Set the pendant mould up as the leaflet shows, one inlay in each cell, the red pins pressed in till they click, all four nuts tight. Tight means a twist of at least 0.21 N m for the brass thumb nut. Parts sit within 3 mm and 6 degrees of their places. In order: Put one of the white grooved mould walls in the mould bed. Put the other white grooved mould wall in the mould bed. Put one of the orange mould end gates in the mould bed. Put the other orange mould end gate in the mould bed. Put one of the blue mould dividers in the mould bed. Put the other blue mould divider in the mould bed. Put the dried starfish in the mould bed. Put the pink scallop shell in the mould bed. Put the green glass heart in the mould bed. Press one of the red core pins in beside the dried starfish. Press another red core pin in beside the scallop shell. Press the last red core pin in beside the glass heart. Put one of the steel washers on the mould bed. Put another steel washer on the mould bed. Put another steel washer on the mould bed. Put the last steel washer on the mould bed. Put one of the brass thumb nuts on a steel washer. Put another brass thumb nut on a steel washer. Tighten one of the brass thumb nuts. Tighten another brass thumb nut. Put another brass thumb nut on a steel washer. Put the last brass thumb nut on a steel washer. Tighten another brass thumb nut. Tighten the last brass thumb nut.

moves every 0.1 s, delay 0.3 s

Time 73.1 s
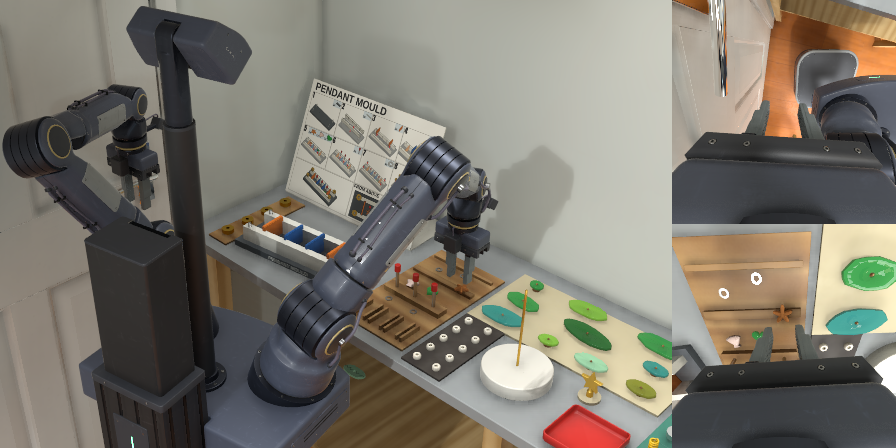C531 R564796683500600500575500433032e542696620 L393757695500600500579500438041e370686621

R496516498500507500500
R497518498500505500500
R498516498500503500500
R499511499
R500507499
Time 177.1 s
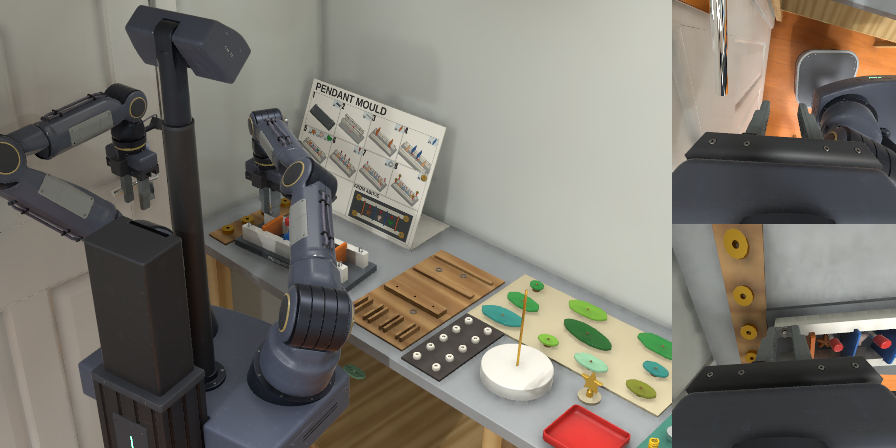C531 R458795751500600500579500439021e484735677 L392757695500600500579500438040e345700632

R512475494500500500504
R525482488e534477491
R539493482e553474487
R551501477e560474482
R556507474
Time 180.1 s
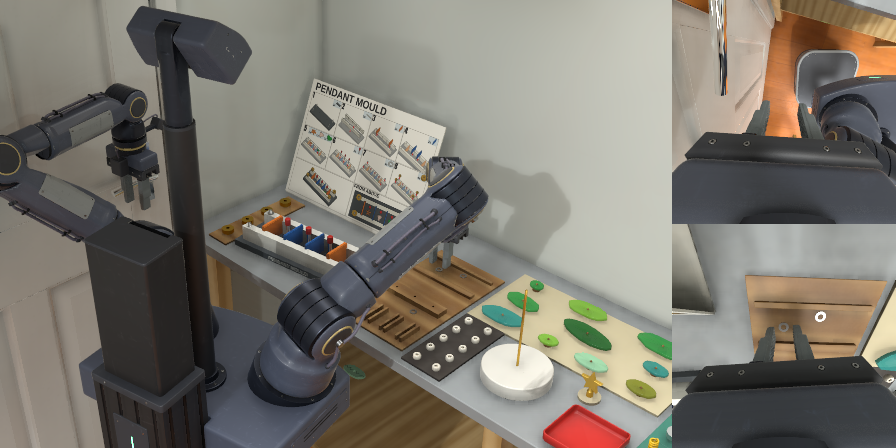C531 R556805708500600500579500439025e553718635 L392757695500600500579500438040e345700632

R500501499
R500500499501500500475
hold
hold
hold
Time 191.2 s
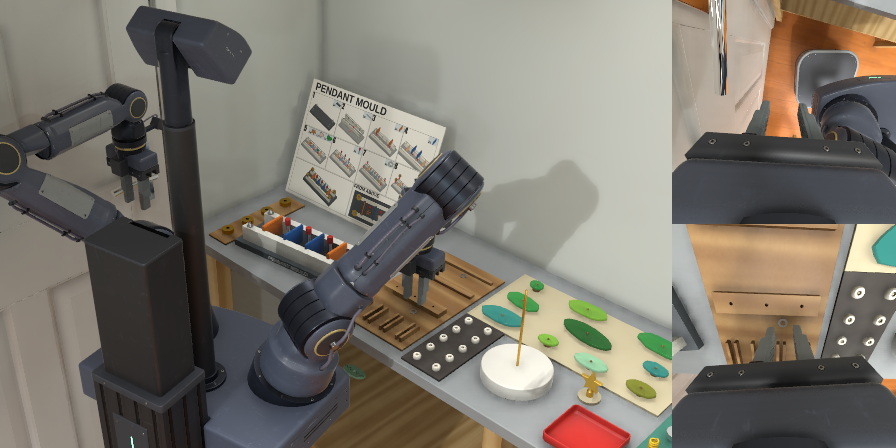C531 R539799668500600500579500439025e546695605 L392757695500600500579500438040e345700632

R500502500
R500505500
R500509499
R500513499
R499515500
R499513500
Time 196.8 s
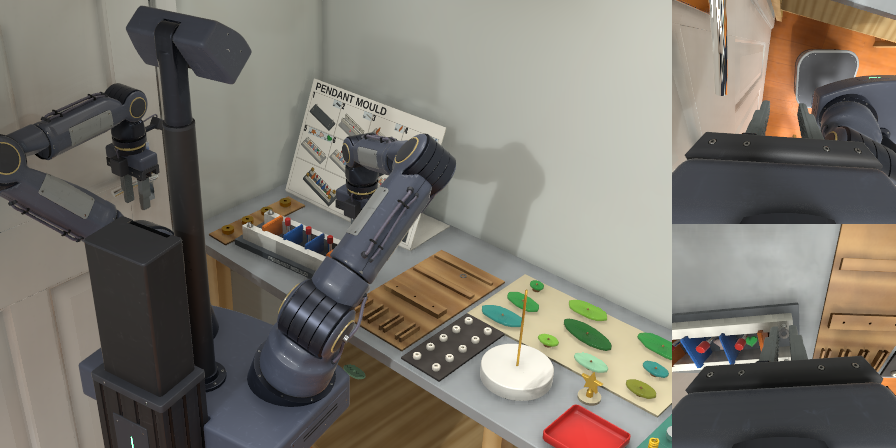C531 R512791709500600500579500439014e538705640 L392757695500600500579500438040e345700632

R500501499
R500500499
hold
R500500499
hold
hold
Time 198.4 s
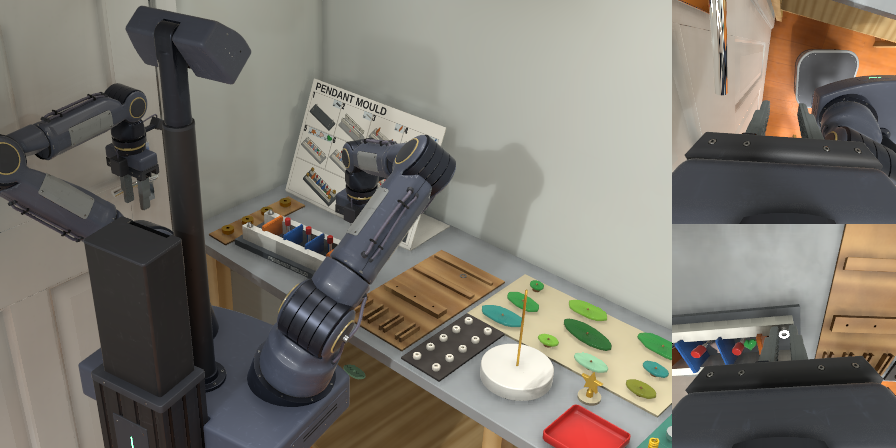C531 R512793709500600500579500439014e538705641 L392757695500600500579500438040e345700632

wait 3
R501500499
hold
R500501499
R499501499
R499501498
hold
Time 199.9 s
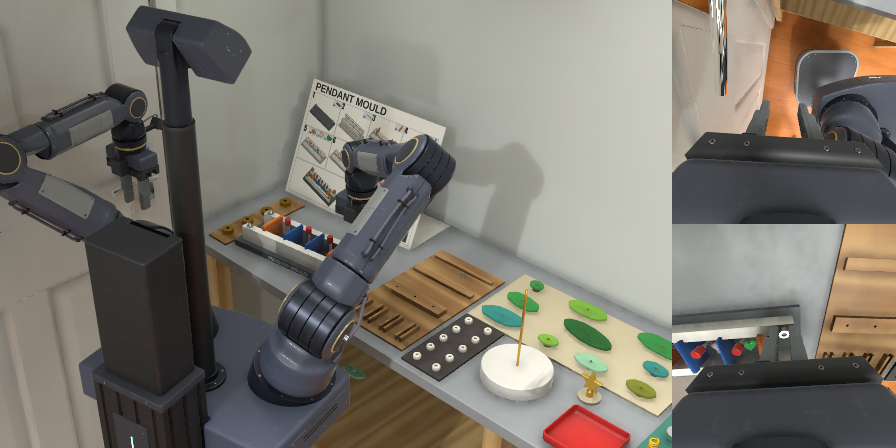C531 R511793709500600500579500439014e538705641 L392757695500600500579500438040e345700632

hold
R500500499
hold
hold
R500501499
R500502499
R500503499
R500505498
R500506498
R500499499
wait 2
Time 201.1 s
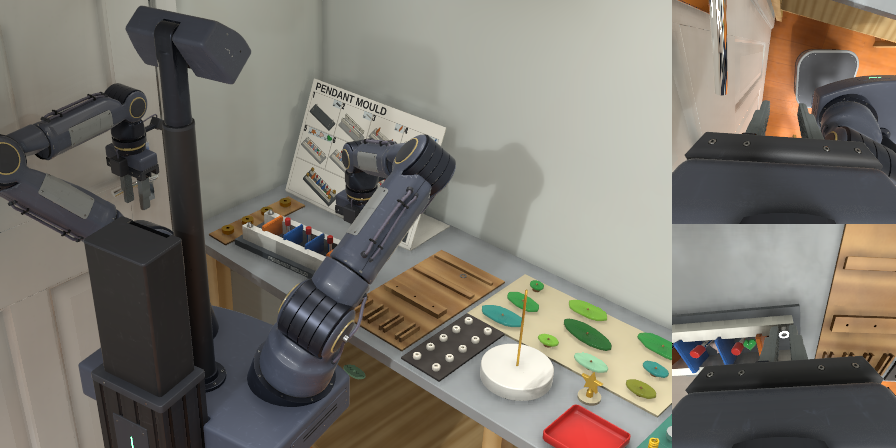C531 R511794709500600500579500439014e538705641 L392757695500600500579500438040e345700632

hold
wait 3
R500500499
R500501499
R500503498
R500503498
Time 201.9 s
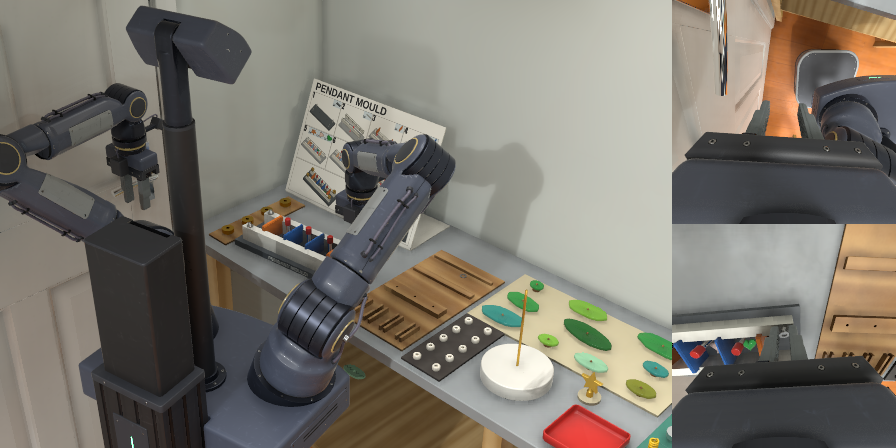C531 R511794709500600500579500439014e538705641 L392757695500600500579500438040e345700632

hold
R500499499
hold
hold
hold
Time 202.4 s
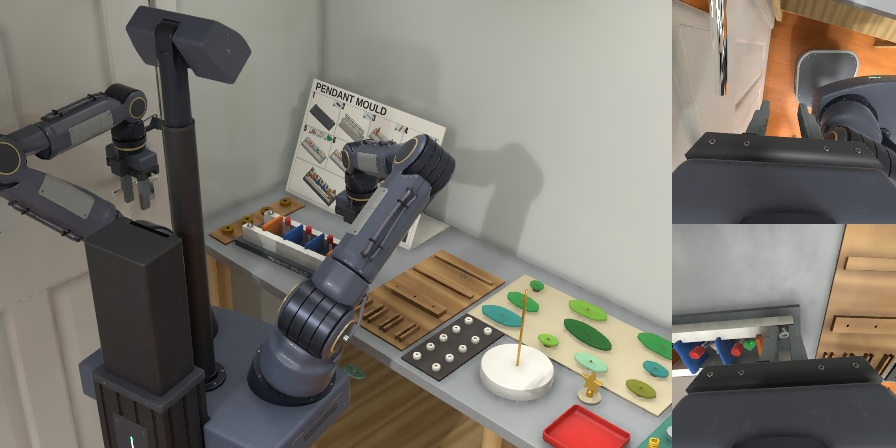C531 R511794709500600500579500439014e538705641 L392757695500600500579500438040e345700632

hold
hold
R500500499
hold
R500501498
R500503498
R500504498
R500499499
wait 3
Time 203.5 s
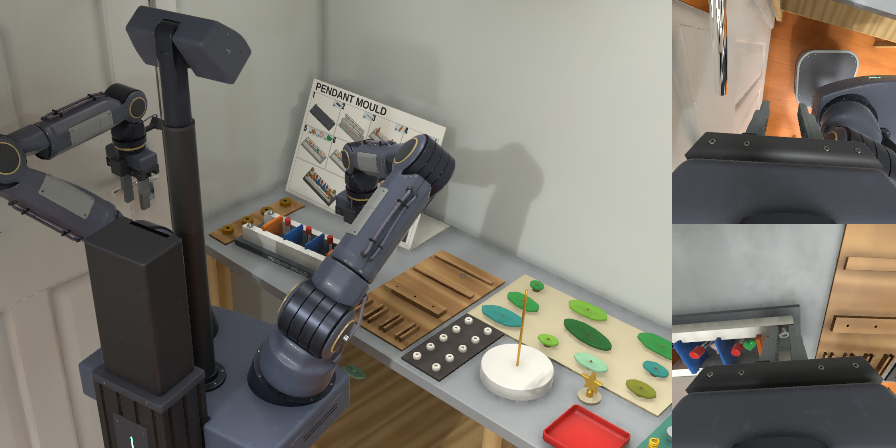C531 R511794709500600500579500439014e538705641 L392757695500600500579500438040e345700632

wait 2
R500498499
R500496498
R500493498
R500491499
R500489499
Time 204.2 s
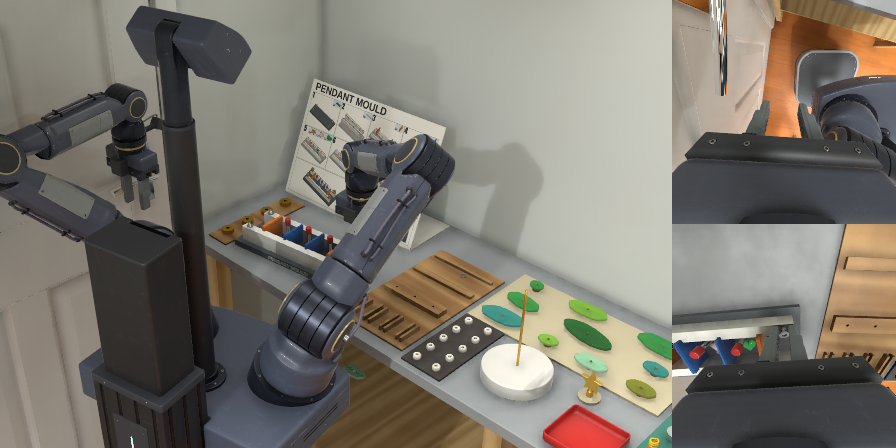C531 R512793709500600500579500439014e538705641 L392757695500600500579500438040e345700632

R500489499
R500489499
R500490499
R500492499
R499495499
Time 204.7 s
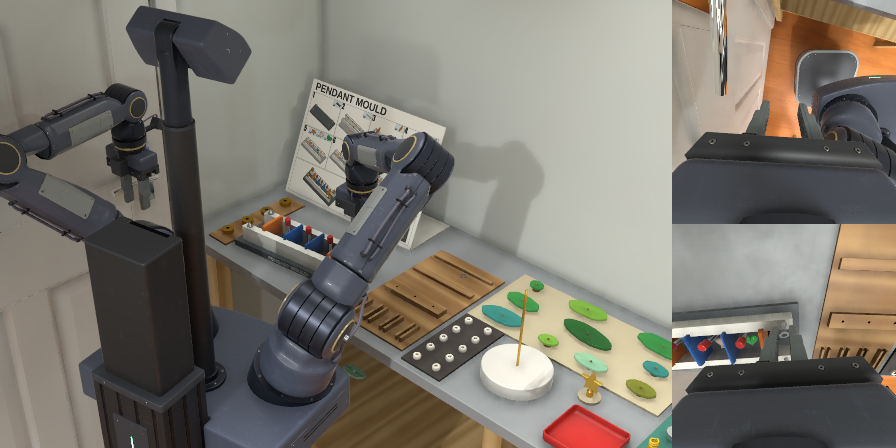C531 R512788709500600500579500439014e537703639 L392757695500600500579500438040e345700632

hold
R500499499
hold
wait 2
R500500499
R500501499
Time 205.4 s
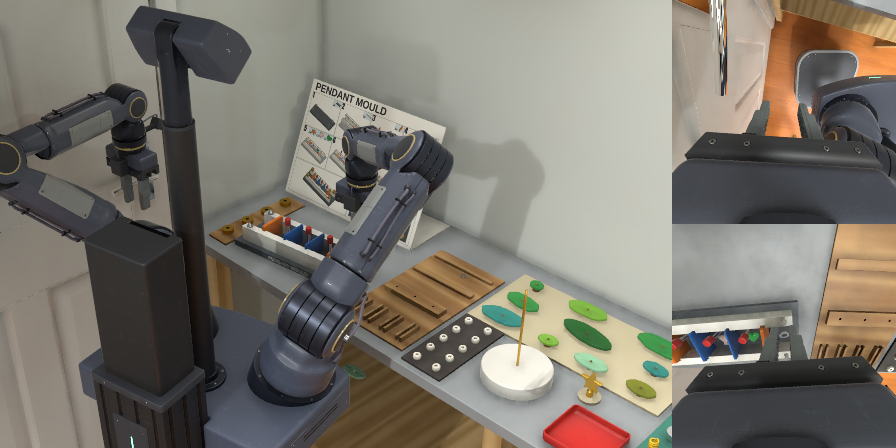C531 R512786709500600500579500439014e537702639 L392757695500600500579500438040e345700632

R500502499
R500504499
R500505499
R500505499
R500505499
R500505499
R500505498
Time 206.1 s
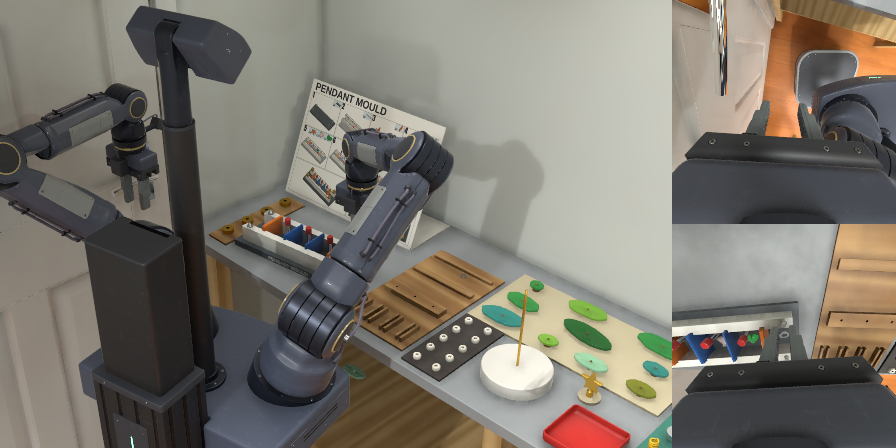C531 R511788709500600500579500439014e537703640 L392757695500600500579500438040e345700632

R500505498
R500505499
R500504499
R500503499
R500502499
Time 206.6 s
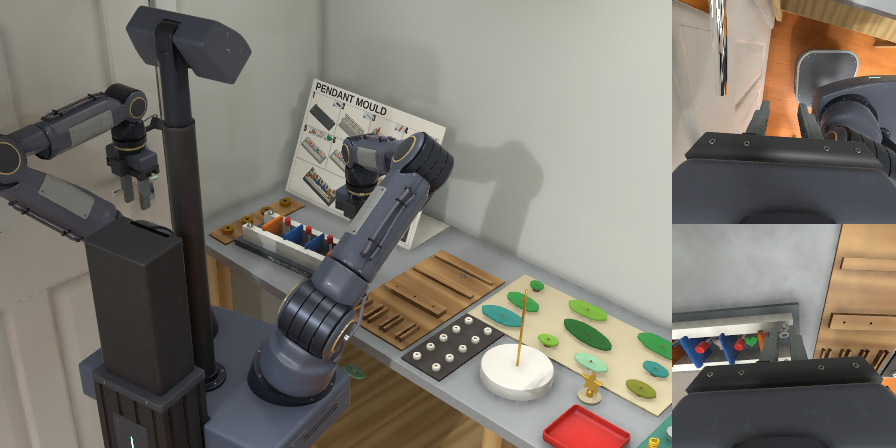C531 R511791709500600500579500439014e537704641 L392757695500600500579500438040e345700632

R500501499
hold
R500500499
hold
R500500499
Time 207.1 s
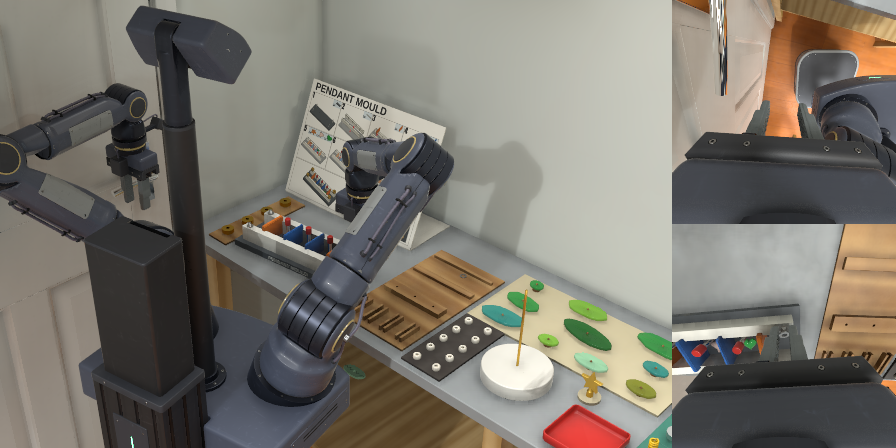C531 R512793709500600500579500439014e537704641 L392757695500600500579500438040e345700632

hold
R500500499
R500500499
R500501499
R500502499
R500504499
R500504499
R500499499
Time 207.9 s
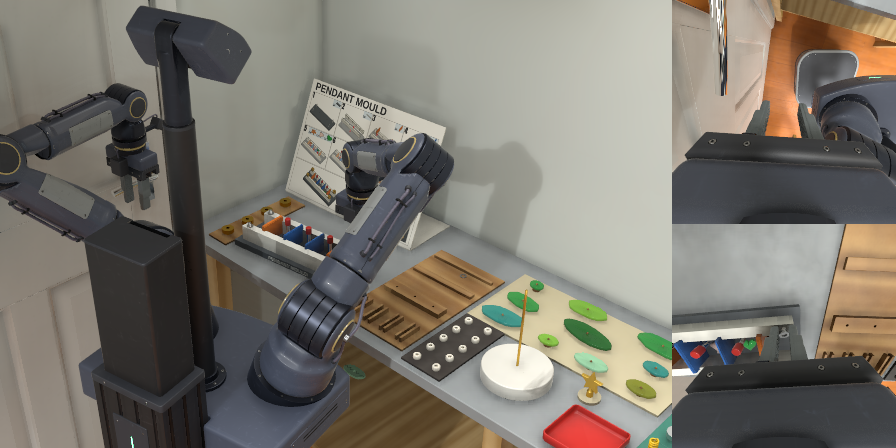C531 R512794709500600500579500439014e537705641 L392757695500600500579500438040e345700632

hold
hold
hold
hold
hold
hold
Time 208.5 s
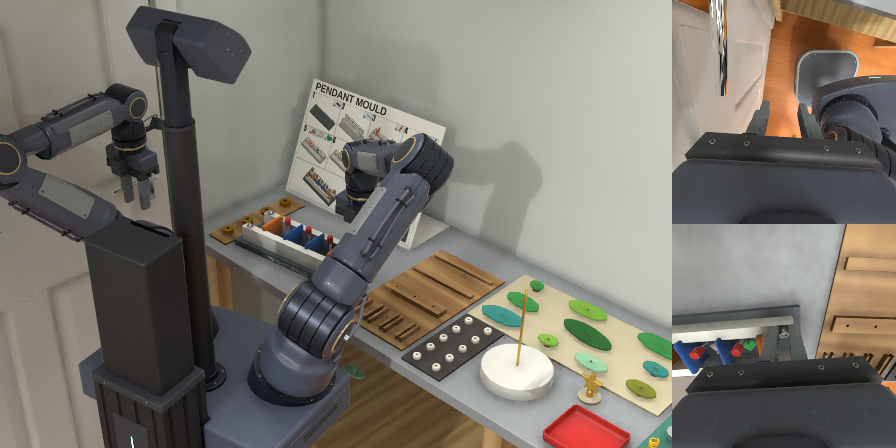C531 R511794709500600500579500439014e537705641 L392757695500600500579500438040e345700632

R500500498
R500501498
R500502499
R500503499
hold
R500499499
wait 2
R500500499
hold
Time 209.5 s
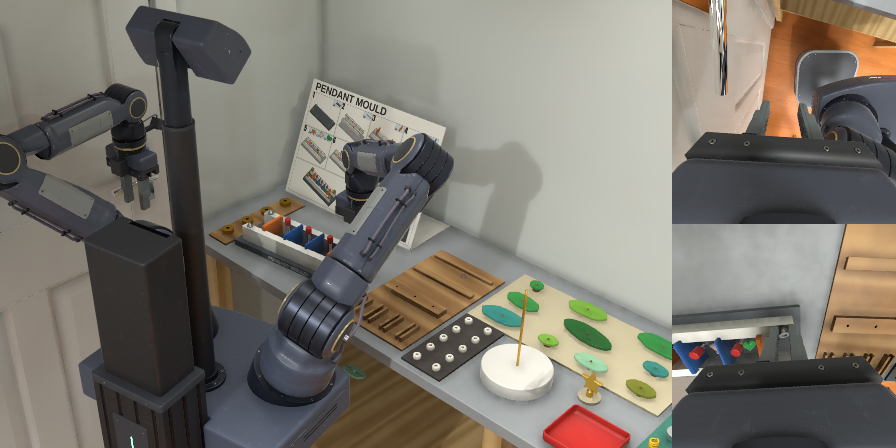C531 R512794709500600500579500439014e537705641 L392757695500600500579500438040e345700632

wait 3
R500501498
R500502498
R500503498
R500504498
hold
R500499499
hold
hold
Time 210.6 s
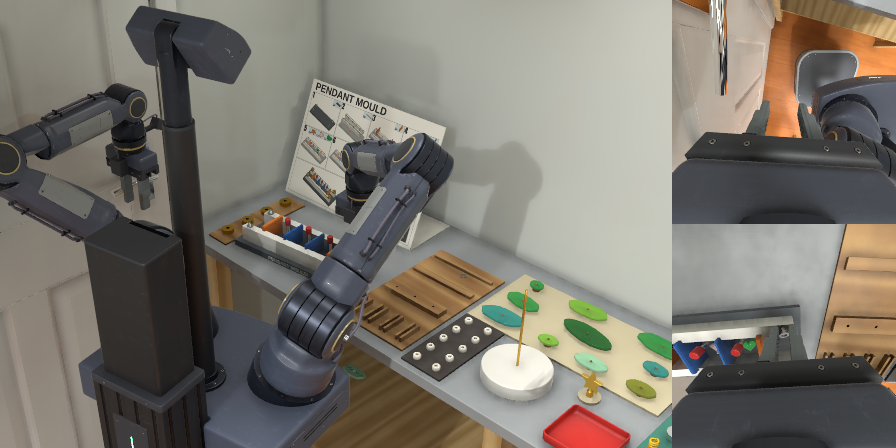C531 R512794709500600500579500439014e537705641 L392757695500600500579500438040e345700632

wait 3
R500500498
hold
R500501498
R500503499
hold
R500499499
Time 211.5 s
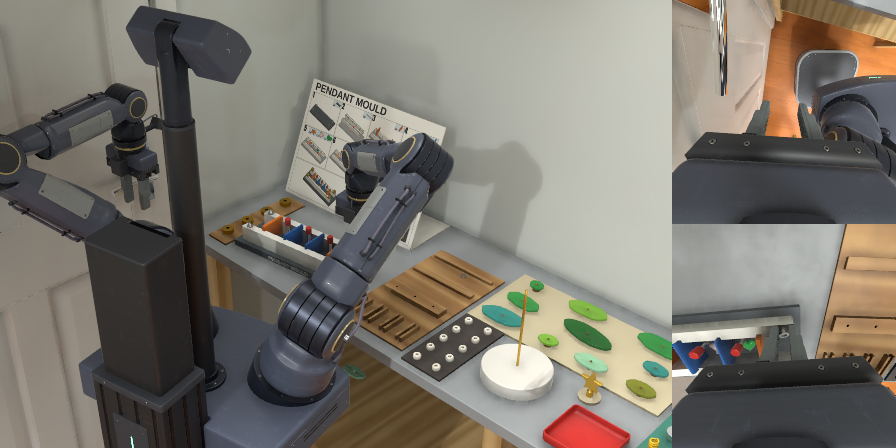C531 R511794709500600500579500439014e537705641 L392757695500600500579500438040e345700632

hold
hold
hold
hold
hold
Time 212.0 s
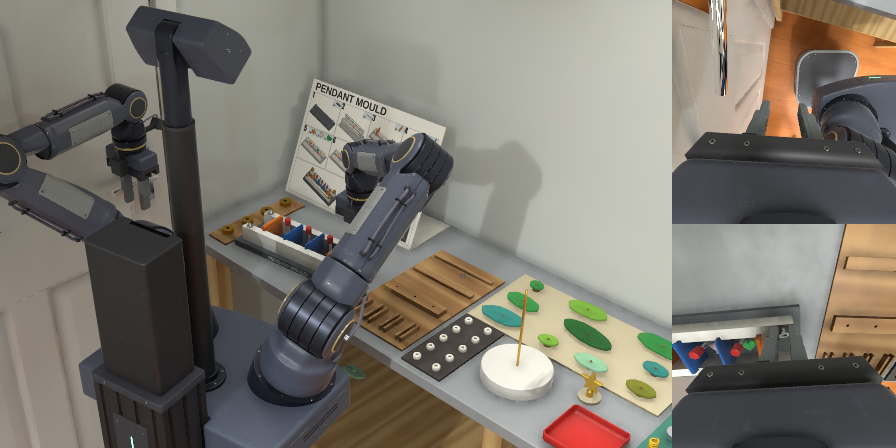C531 R511794709500600500579500439014e537705641 L392757695500600500579500438040e345700632

R500497499
R500494498
R496493494
R492494489
R489497485
R488501483
R491509487
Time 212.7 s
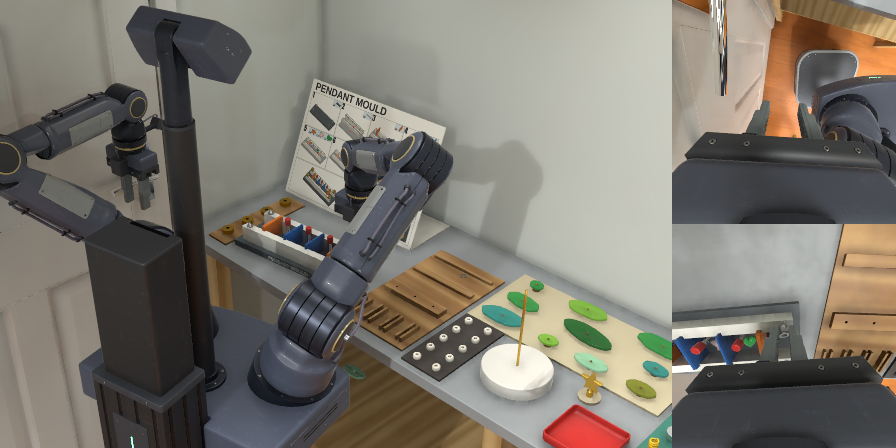C531 R510792707500600500579500439014e537703640 L392757695500600500579500438040e345700632

R495516493
R498521497
R500521499
R500516499
R501510499
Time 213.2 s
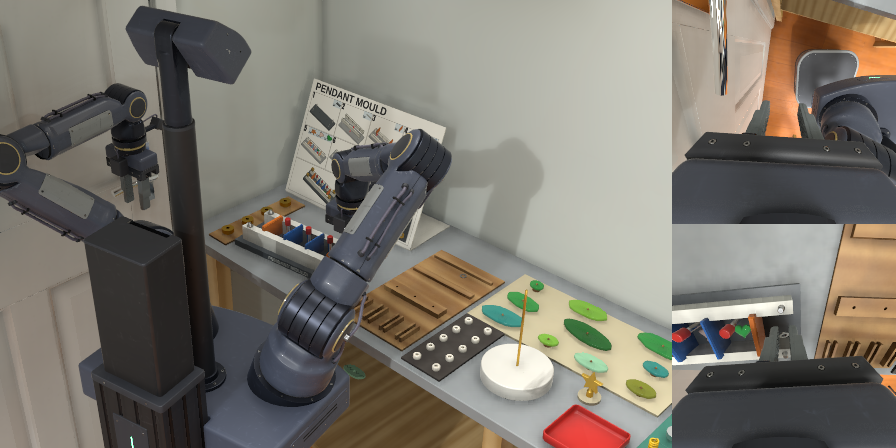C531 R506798702500600500579500439014e536702640 L392757695500600500579500438040e345700632

R500505499
R500504499
R500503499
R500502499
hold
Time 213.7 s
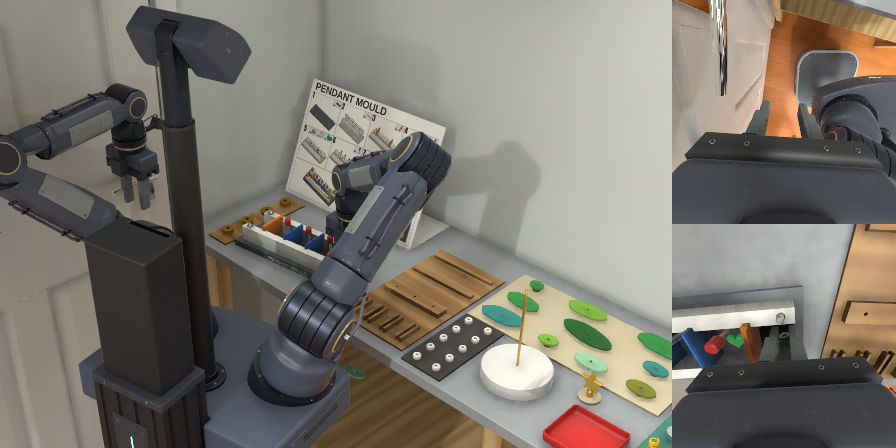C531 R506804702500600500579500439014e536704642 L392757695500600500579500438040e345700632

hold
R500499499
hold
hold
hold
R500499499500500500510
R500500499500500500508
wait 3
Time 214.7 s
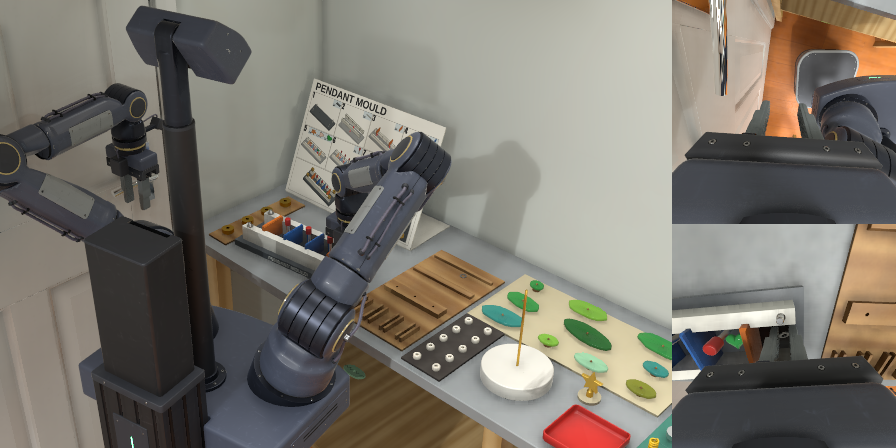C531 R506804702500600500579500439014e536705642 L392757695500600500579500438040e345700632

R500499499
hold
hold
R500501499
R500502499500500500478
R500502499
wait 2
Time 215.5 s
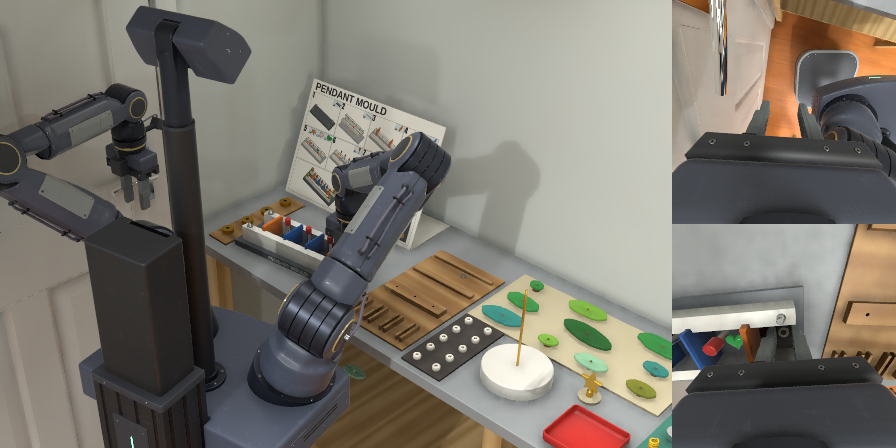C531 R506804702500600500579500439022e536705642 L392757695500600500579500438040e345700632

hold
hold
R501495498
R501487499
R503475502
R505469506
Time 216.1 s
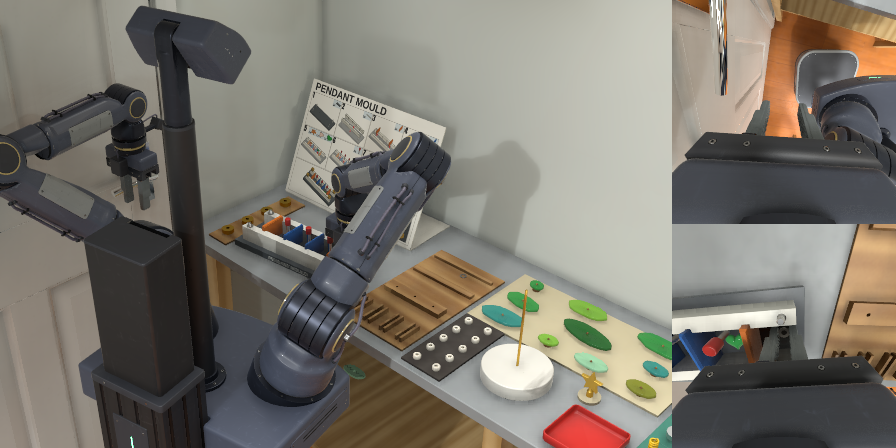C531 R506803702500600500579500439014e536704642 L392757695500600500579500438040e345700632

R509468511
R512473515
R510480513501500500500
R506487508
R503493503
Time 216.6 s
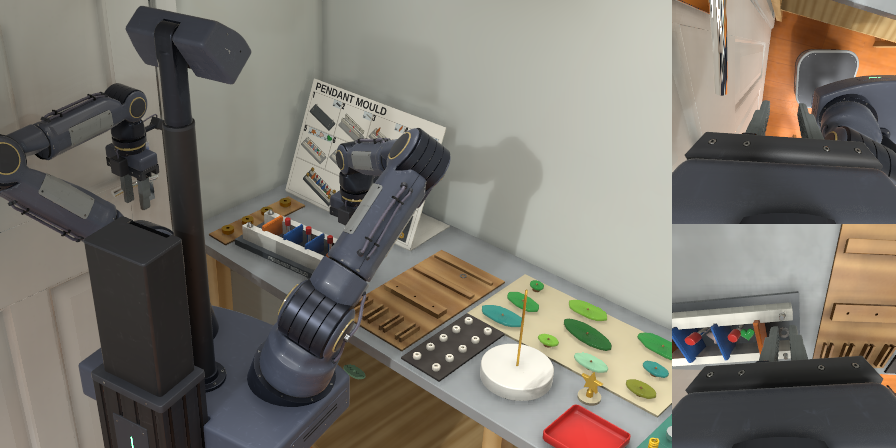C531 R510790707500600500579500439014e535701639 L392757695500600500579500438040e345700632

hold
hold
R500502499
R500504499
R501508499
R501511499
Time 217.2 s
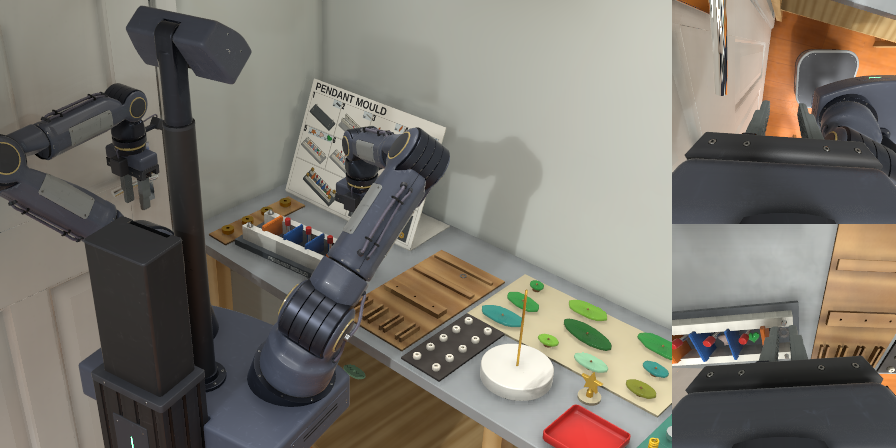C531 R511786709500600501579500439014e535701639 L392757695500600500579500438040e345700632

R500512499e504507504
R500509499
R500505499
hold
hold
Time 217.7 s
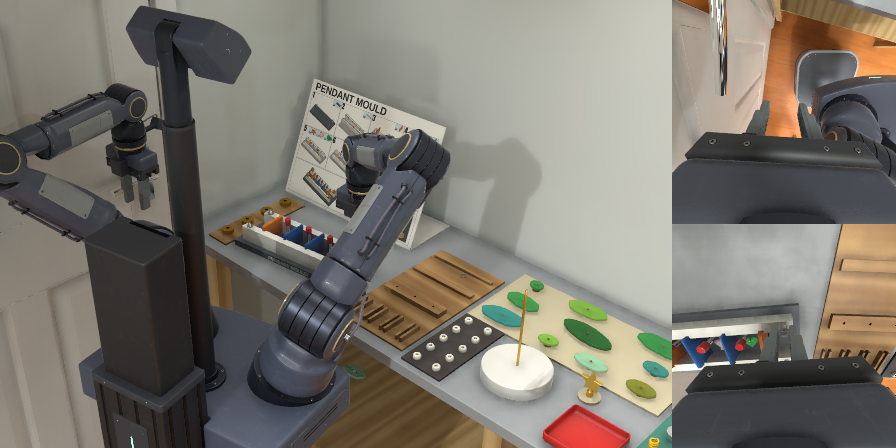C531 R512791709500600500579500439014e536703641 L392757695500600500579500438040e345700632

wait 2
R500500498
hold
R501501499
hold
R500500499
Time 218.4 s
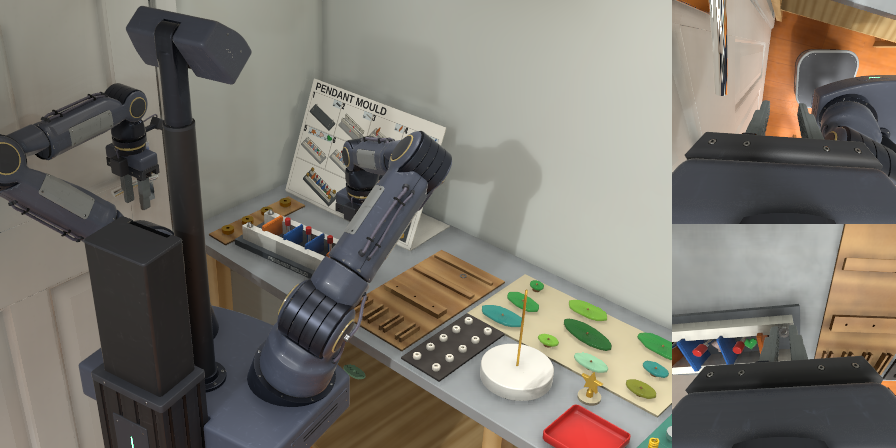C531 R512793709500600501579500439014e536703641 L392757695500600500579500438040e345700632

R500500499
R500501499
hold
R500501498
R500501498
R500502498
R501503499
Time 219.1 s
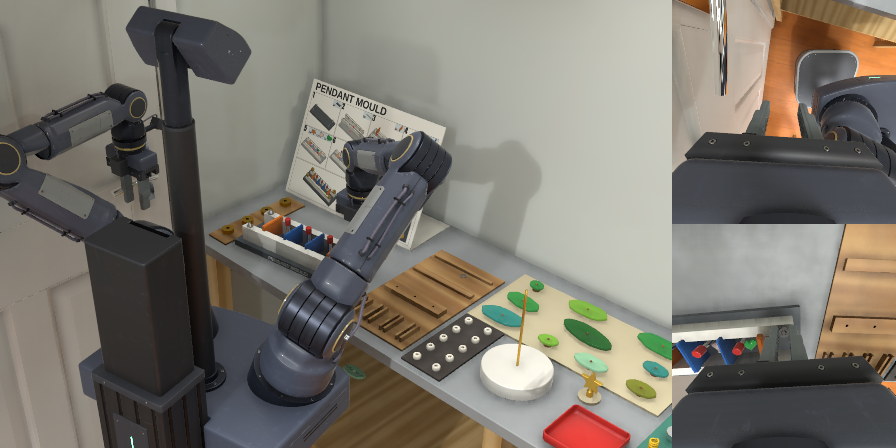C531 R512793709500600501579501439014e536704641 L392757695500600500579500438040e345700632

R501503499
R501503499
hold
R500500498
hold
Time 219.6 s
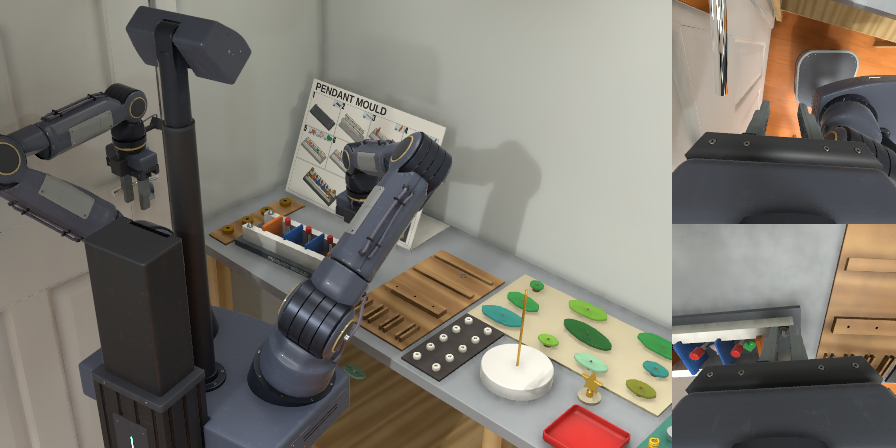C531 R512795709500600501579501439014e537704641 L392757695500600500579500438040e345700632

hold
R501499499500500500510
R501499499500500500507
hold
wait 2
R499499499
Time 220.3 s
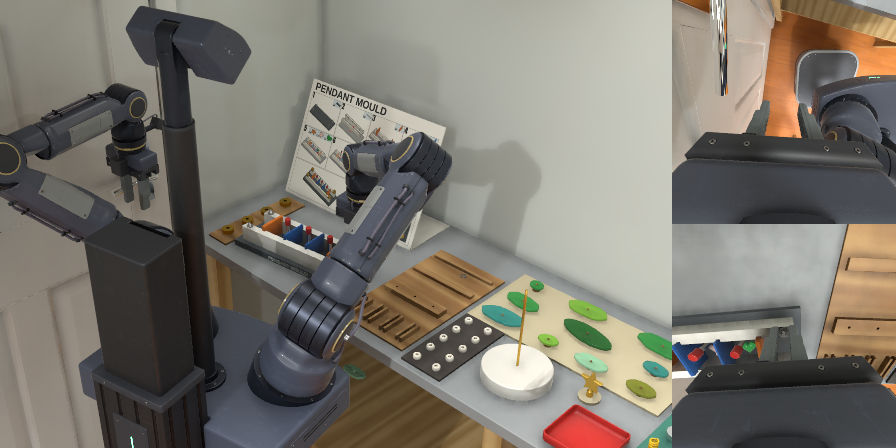C531 R512795709500600500579500439019e537704641 L392757695500600500579500438040e345700632

R499497499
R499492499
R501485499
R502476498
R509476497500500500504
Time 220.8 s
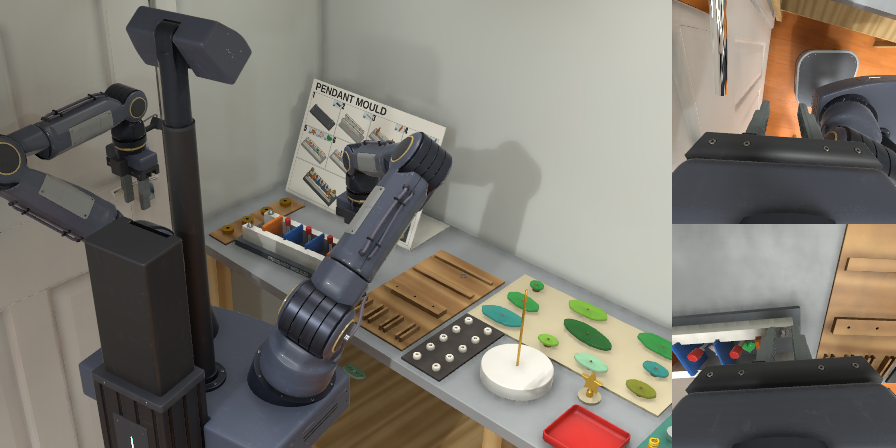C531 R512794709500600500579500439021e536704641 L392757695500600500579500438040e345700632

R520484496
R535496494
R547507492e519507487
R553514491
R555515491
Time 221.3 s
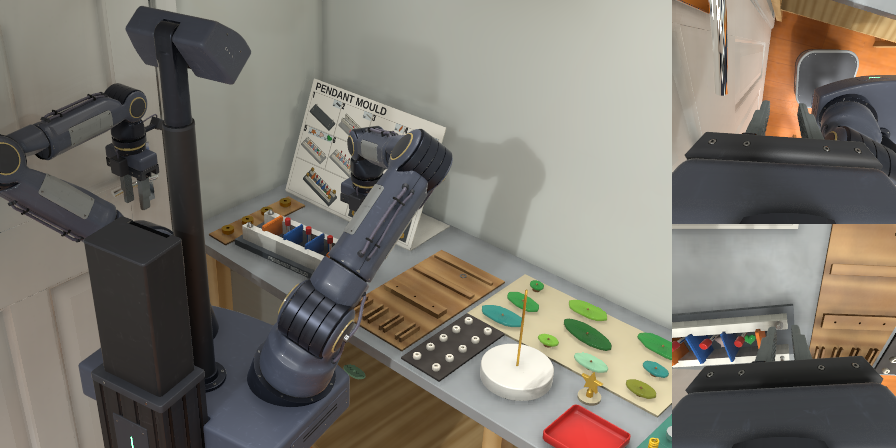C531 R518785708500600501579500439021e538701636 L392757695500600500579500438040e345700632

R556516491
R556516491
R554515491
R552514491e517518494
R541512493e514516496
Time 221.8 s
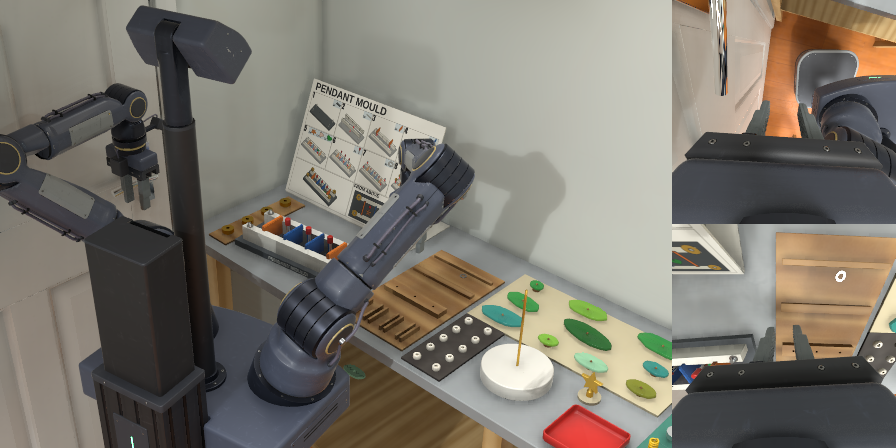C531 R546793704499600500579501439025e548707630 L392757695500600500579500438040e345700632

R529508494e510512498
R516504496
R506501498
hold
hold
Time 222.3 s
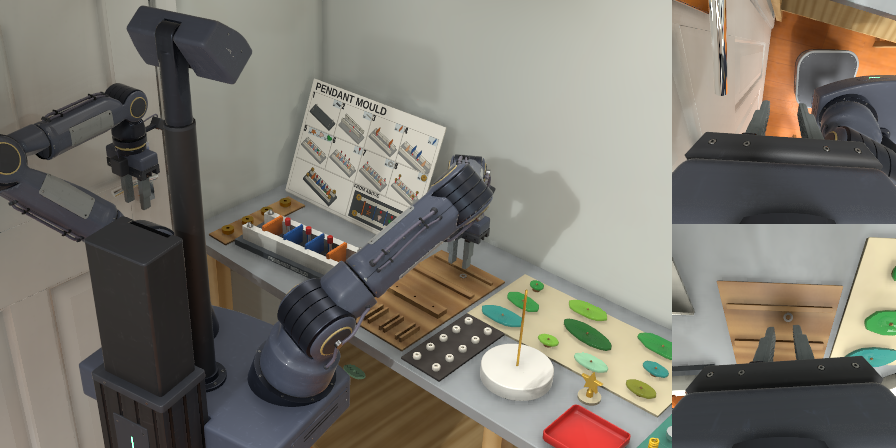C531 R568799701499600500579501439025e555714628 L393757695500600500579500438040e345700632

R499499500
hold
R499500499
R499503499
R499507499
R499511500
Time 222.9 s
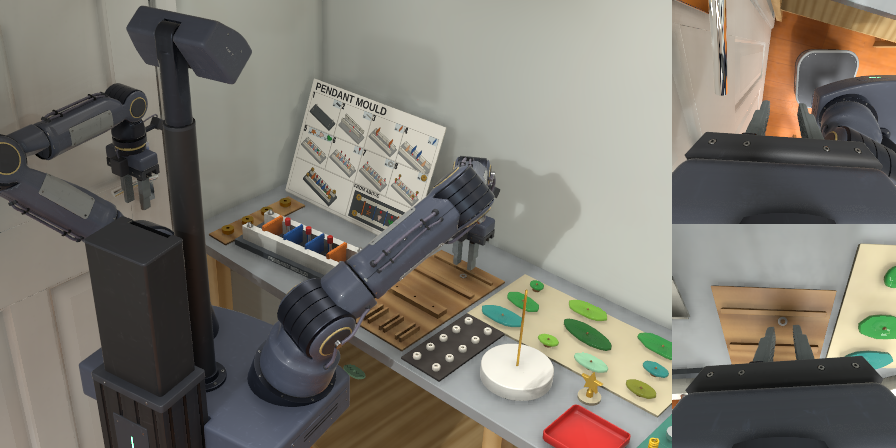C531 R569799701500600500579500439025e555714628 L392757695500600500579500438040e345700632

R499513500
R499513500
R499511499
R499507499
hold
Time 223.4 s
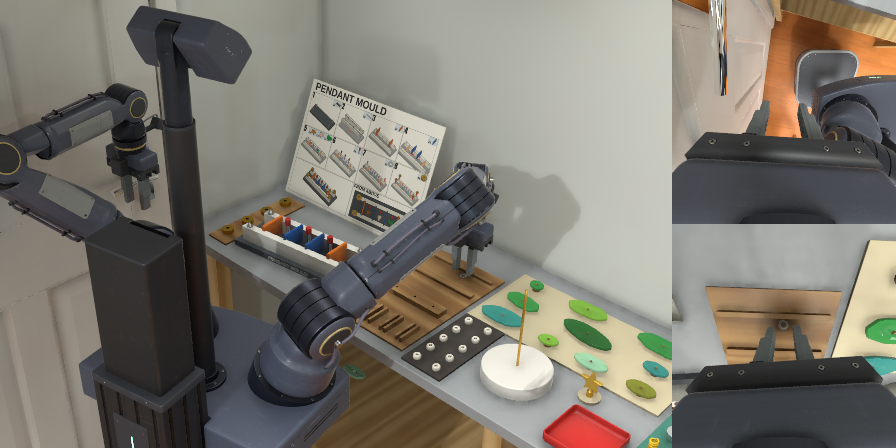C531 R569805701500600500579500439025e555717630 L392757695500600500579500438040e345700632

R500500499
R500500499500500500475
hold
hold
hold
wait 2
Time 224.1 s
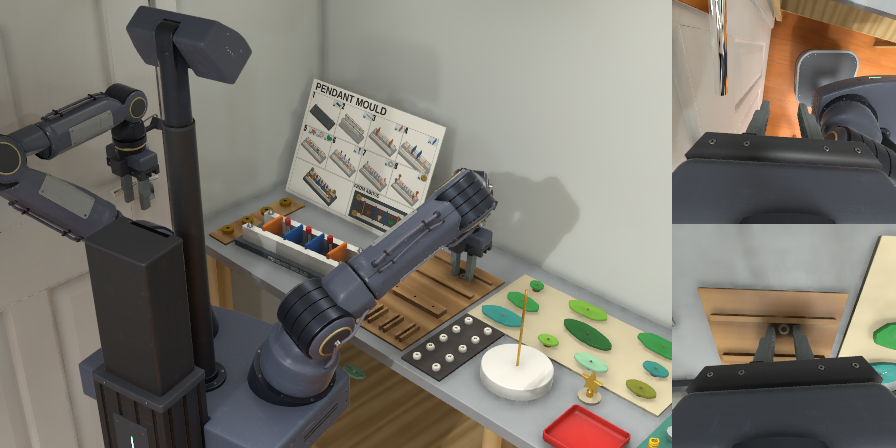C531 R568807701500600500579500439025e556717630 L392757695500600500579500438040e345700632

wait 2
R497491499
R491482499
R472479497
R453482494
R441483493e484476495
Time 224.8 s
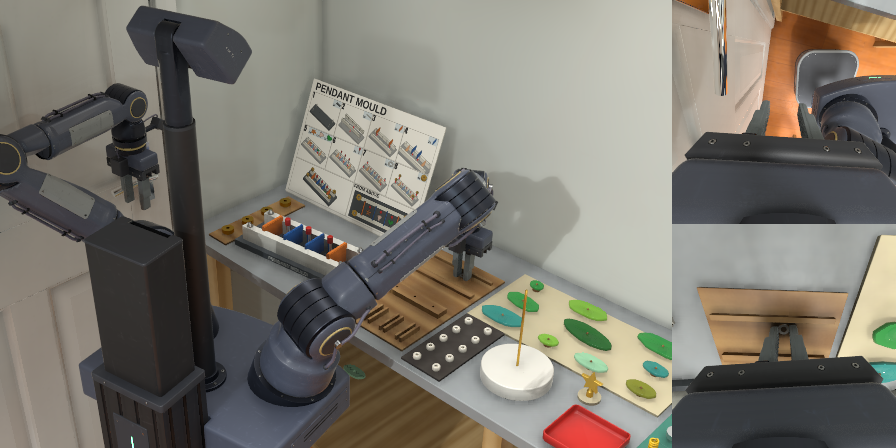C531 R568805701500600500579500438015e555715629 L393757695500600500579500438040e345700632

R438484493e484479497
R439485493e483481500
R439485493e482482502
R439485492e481483503
R438484492e480485505
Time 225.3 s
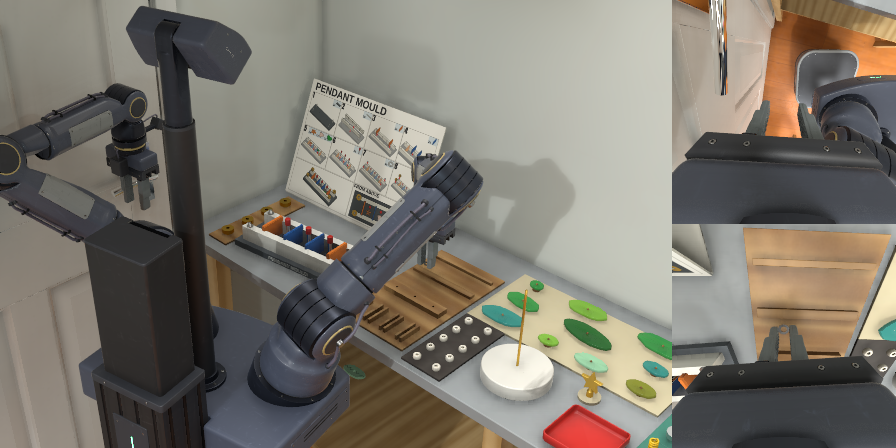C531 R538795698500600501579500439015e546703627 L392757695500600500579500438040e345700632

R440485493e480487506
R446487493e482490508
R458490494
R473493496
R488497498
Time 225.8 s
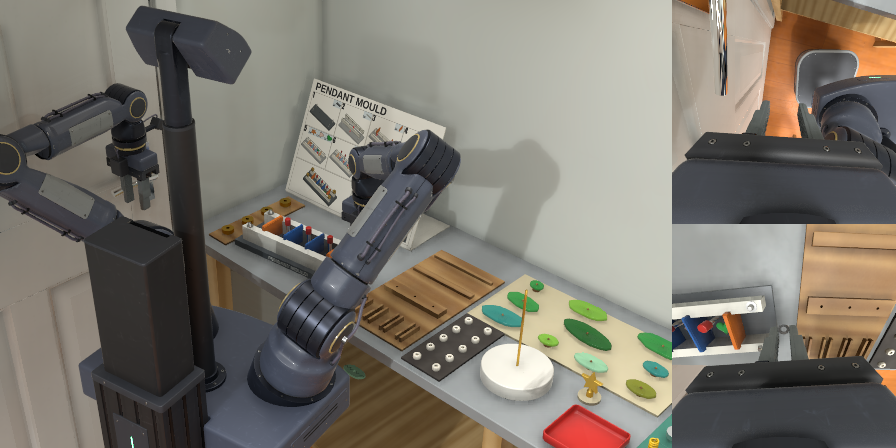C531 R509788694500600500579500439015e536695630 L392757695500600500579500438040e345700632

hold
hold
R501499499
hold
R500501499
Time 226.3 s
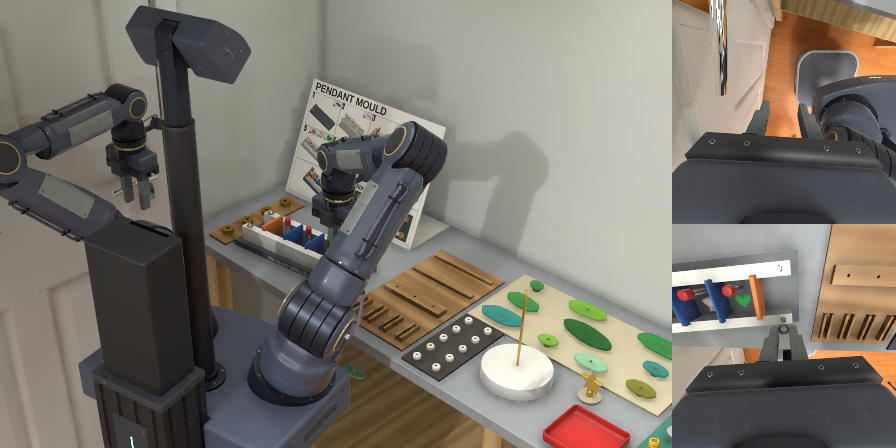C531 R499786693500600500579500439015e533694631 L392757695500600500579500438040e345700632

R500504499
R500508499
R501511499
R501511499
R500510499
R500505499
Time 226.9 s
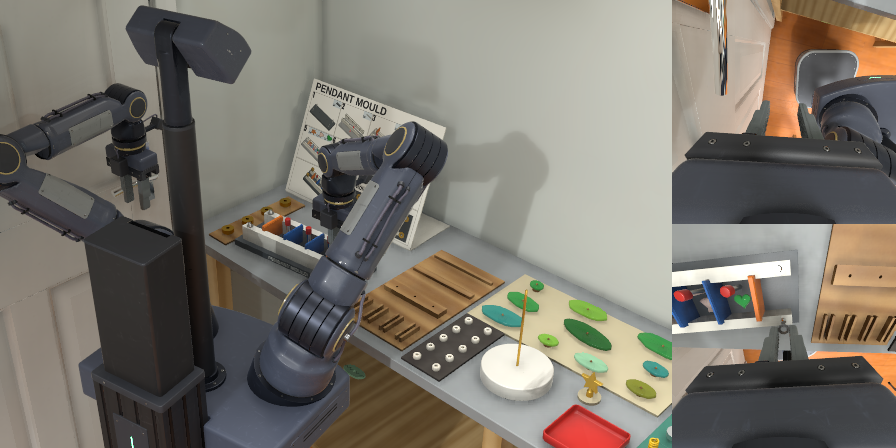C531 R499788693500600500579500439015e533695632 L392757695500600500579500438040e345700632

R500501499
hold
hold
hold
R500500499
